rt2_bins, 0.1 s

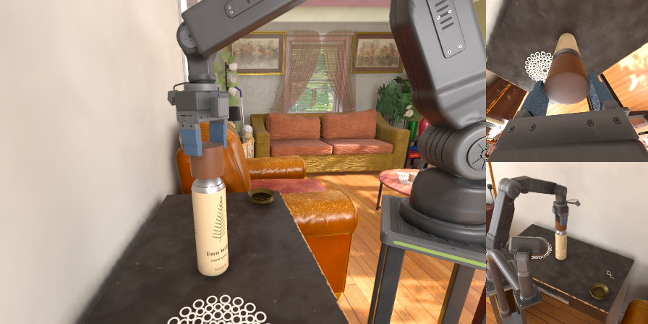R 415 162 294, 0 0 -100, 0 -100 0, 68. Camera 119 504 385, 50 -82 -27, -85 -52 -1

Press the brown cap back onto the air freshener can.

0 128 128 126 128 128 128 76
